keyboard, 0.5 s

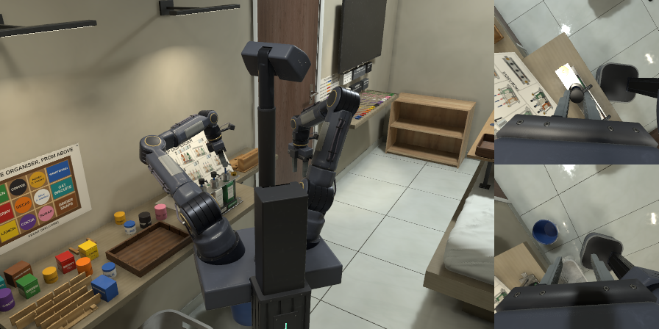R 210 784 1645, 0 100 -1, 56 -1 -83, 55. L -121 760 1703, 26 96 7, 28 -1 -96, 24. Base. Camera 982, -1 41 91, 100 2 0

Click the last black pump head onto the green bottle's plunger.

L> a1 f6 x24
